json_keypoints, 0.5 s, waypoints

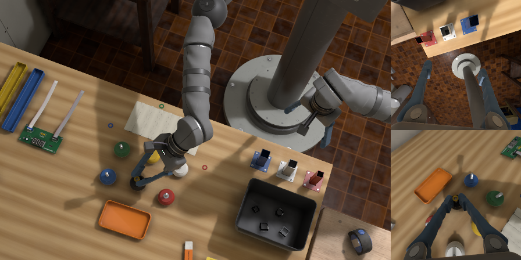R 846 -165 57, 62 -32 -71, -46 -89 0, 15. L 472 158 150, 0 0 -100, -24 -97 0, 124. Camera 1110 132 1492, -31 -16 -94, -55 83 4
{"right": {"points": [771.2, -126.5, 142.0, 854.2, -149.9, 56.7, 838.2, -180.7, 56.7]}, "left": {"points": [472.0, 157.7, 269.7, 455.1, 87.7, 149.8, 489.0, 227.7, 149.7]}}

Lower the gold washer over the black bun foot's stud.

{"right": {"points": [771.9, -125.9, 137.4, 853.9, -150.9, 52.0, 839.6, -178.4, 52.0]}, "left": {"points": [472.0, 157.8, 269.7, 455.1, 87.8, 149.7, 489.0, 227.7, 149.7]}}
